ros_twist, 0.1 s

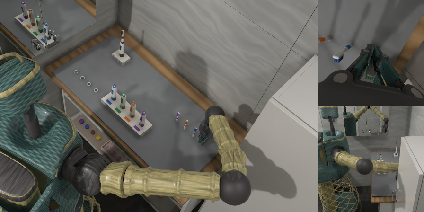R 611 -517 57, 1 0 -100, -26 -97 0, 5. Base. Camera -406 -568 1688, 54 17 -82, 47 -88 13

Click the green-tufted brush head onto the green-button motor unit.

twist: {linear: {x: -0.008, y: 0.098, z: 0.216}, angular: {x: 0.00, y: 0.00, z: 0.00}}
gripper: {position: 0.000}
cmd_vel: {linear: {x: 0.000, y: 0.000}, angular: {z: 0.00}}
